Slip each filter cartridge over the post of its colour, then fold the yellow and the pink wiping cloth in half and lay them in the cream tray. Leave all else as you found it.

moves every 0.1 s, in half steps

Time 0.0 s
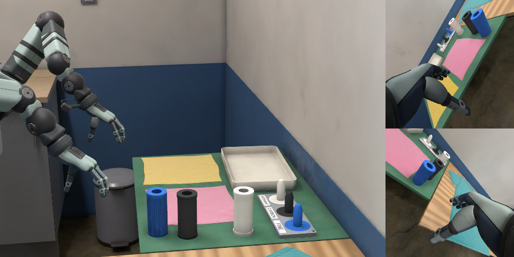C517 R433649595499600501599501486081t513490603i518589604m503590605r489590602e352573568 L430650693499600500401499515081t513510603i518411604m503411605r489410602e380567750

R498498501 L498498501
R498494501 L498496501
R498486501e503488501 L498486501e502488499
R498472501e504472500 L498472501e503474498
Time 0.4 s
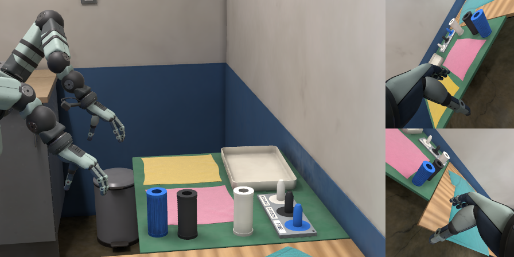C517 R433646595499600501599501486081t513490603i518589604m503590605r489590602e352572568 L430647693499600500401499515081t513510603i518411604m503411605r489410602e380566750

R497460502e503462501 L498460501e503462498
R497452502e501458502 L496452500e498458501
R498448501e499456503 L497448502e496458500
R498452501e501458502 L498452501e500460500
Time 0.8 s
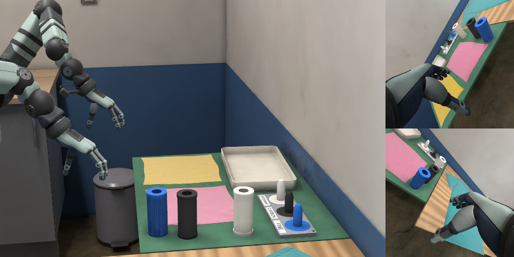C517 R433636595499600501599501486081t513490603i518589604m503590605r489590602e351563568 L430637693500600500401499515081t513510603i518411604m503411605r489410602e379557750

R498458501e503460501 L498458501e503460498
R498460501e503460501 L498460501e503460498
R498458501e503460501 L498460501e503460498
R498458501e503460501 L497458499e503460498
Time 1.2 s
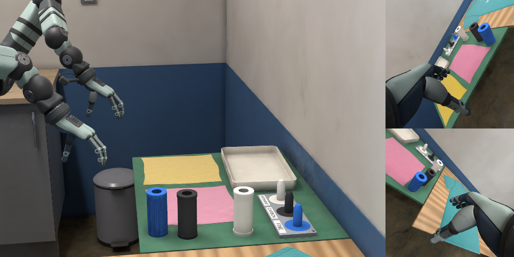C517 R433627595499600501599501486081t513490603i518589604m503590605r489590602e351554568 L430628693499600500401499515081t513510603i518411604m503411605r489410602e379548750

R498458501e503460501 L497458499e503460498
R497460499e503460501 L498460501e503462498
R498458501e503460501 L498460501e502460499
R498458501e503460501 L497460502e502460499
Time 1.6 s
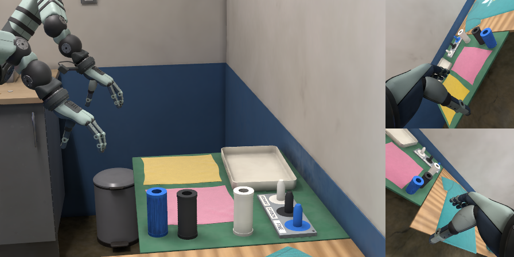C517 R433618595499600501599501486081t513490603i518589604m503590605r489590602e351545568 L430619693499600500401499515081t513510603i518411604m503411605r489410602e379539750

R498458501e503460501 L497458502e502460499
R497460502e504460500 L498460501e504462500
R497470502e508464498 L498470501e510464497
R498484501e506478499 L498484501e510478497
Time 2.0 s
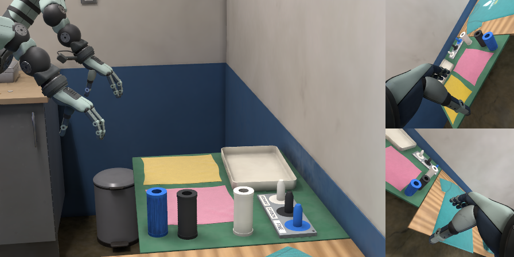C517 R433611595499600501599501486081t513490603i518589604m503590605r489590602e352536568 L430612693499600500401499515081t513510603i518411604m503411605r489410602e380530750

hold
hold
hold
hold
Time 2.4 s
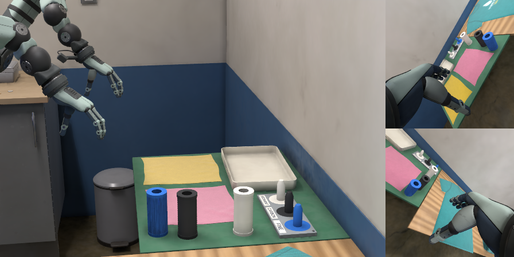C517 R433611595499600501599501486081t513490603i518589604m503590605r489590602e352535568 L430612693499600501401499515081t513510603i518411604m503411605r489410602e380529750

hold
B502501501
B507505503
B515510507
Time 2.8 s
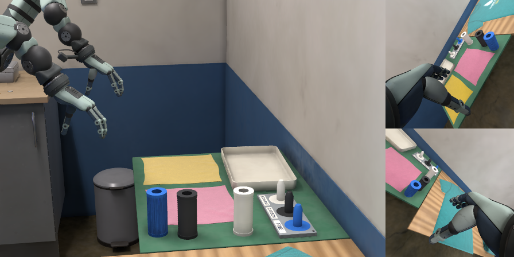C517 R434611596500600501599501487081t513490603i518589604m503590605r489590602e354535569 L431612694500600501401500514081t513510603i518411604m503411605r489410602e381529751

B523516511
B530521514
B536525517
R500498504 B542529520
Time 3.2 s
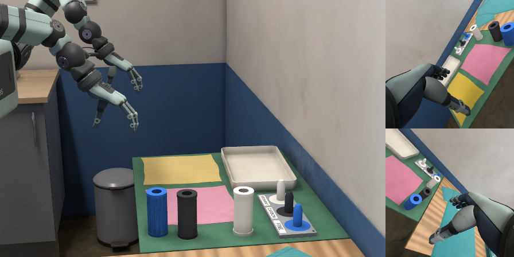C517 R454611610499600501600501491081t513490603i518589604m503590605r489590602e372535577 L446612708499600500400499509081t513510603i518411604m503411605r489410602e392530760

B546532522
B550535524
B552536525
B554538526
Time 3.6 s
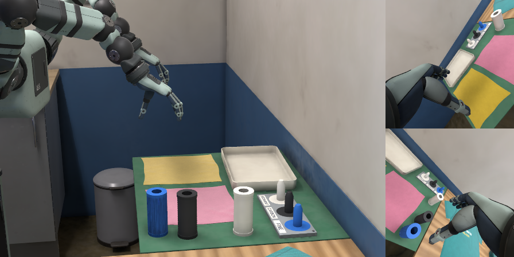C517 R482611632499600501600501499081t513490603i518589604m503590605r489590602e401535593 L467612730499600501400499502081t513510603i518411604m503411605r489410602e408529777

B553538526
B553537525
B550535524
B547533523
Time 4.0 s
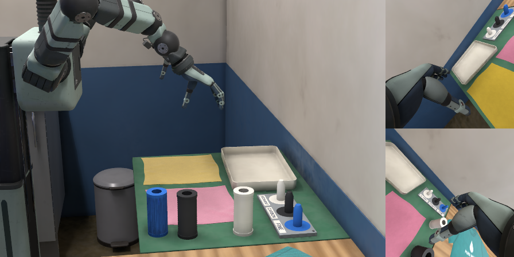C517 R509611658499600500600501506081t513490603i518589604m503590605r489590602e431535613 L487612755499600500400499494081t513510603i518411604m503411605r489410602e424529797

B542530521
B536524517
B531521514
B524516511
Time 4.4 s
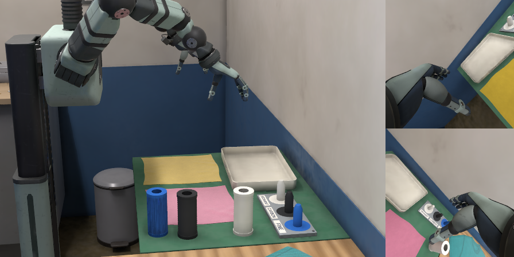C517 R526611677499600500599501511081t513490603i518589604m503590605r489590602e452535628 L499612772499600500401499490081t513510603i518411604m503411605r489410602e435529812

B516511508
B508505504
hold
hold
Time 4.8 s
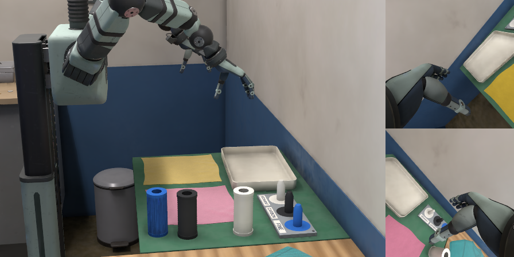C517 R529611680499600500599501512081t513490603i518589604m503590605r489590602e458535633 L501612775499600500401499488081t513510603i518411604m503411605r489410602e437529816

hold
hold
hold
hold
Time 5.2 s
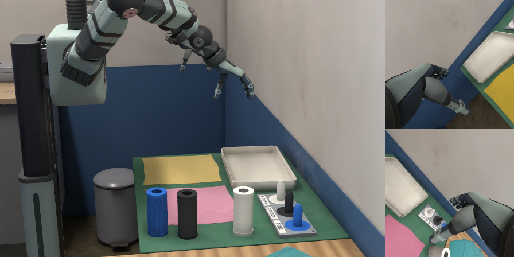C517 R529611680499600500599501512081t513490603i518589604m503590605r489590602e458535633 L501612774499600500401499488081t513510603i518411604m503411605r489410602e438529816

hold
hold
hold
R497502495
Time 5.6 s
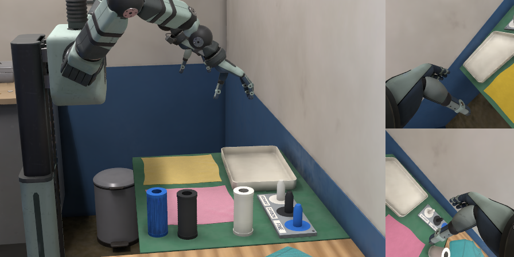C517 R529611680499600501599501512081t513490603i518589604m503590605r489590602e458535633 L501612774499600500401499488081t513510603i518411604m503411605r489410602e438529816

R500516475
R504532450
R505546428
R503552416
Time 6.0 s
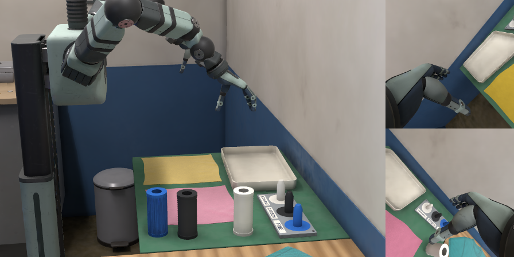C517 R530619668499600501599501512081t513490603i518589604m503590605r489590602e456541626 L501612775499600500401499488081t513510603i518411604m503411605r489410602e438529816

R503554411
R505554412
R505554415
R505556415e483558457
